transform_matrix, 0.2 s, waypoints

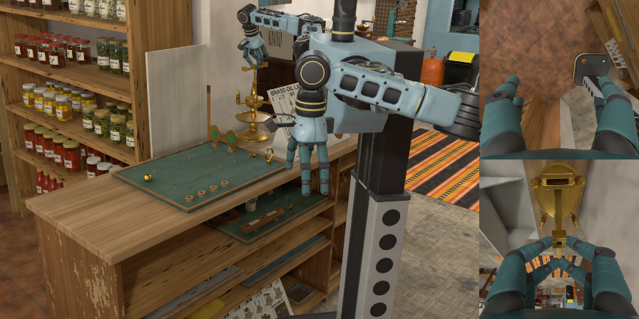R 133 -780 333, -25 -22 -94, 64 -77 1, 13, tips 18 -14 130, 19 15 130, -19 5 126, -19 -5 126. L 263 428 336, 0 0 -100, 0 -100 0, 112, tips 19 66 131, 19 -66 131, -19 -66 131, -19 66 131. Base. Camera 552 1350 751, -15 -92 -37, -99 16 1
right matrix: 0.725 0.641 -0.249 0.133 0.603 -0.767 -0.219 -0.780 -0.332 0.009 -0.943 0.333; gripper: 0.013; thumb: 0.018 -0.014 0.130; index: 0.019 0.015 0.130; middle: -0.019 0.005 0.126; ring: -0.019 -0.005 0.126
left matrix: 1.000 0.000 -0.002 0.263 0.000 -1.000 0.001 0.428 -0.002 -0.001 -1.000 0.336; gripper: 0.112; thumb: 0.019 0.066 0.131; index: 0.019 -0.066 0.131; middle: -0.019 -0.066 0.131; ring: -0.019 0.066 0.131
base: 0.000 0.000 0.000

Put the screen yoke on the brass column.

right matrix: 0.726 0.641 -0.248 0.133 0.603 -0.767 -0.219 -0.780 -0.331 0.009 -0.944 0.327; gripper: 0.000; thumb: 0.018 0.011 0.117; index: 0.019 -0.025 0.101; middle: -0.019 -0.023 0.106; ring: -0.019 0.023 0.106
left matrix: 1.000 0.000 -0.001 0.262 0.000 -1.000 0.000 0.428 -0.001 0.000 -1.000 0.336
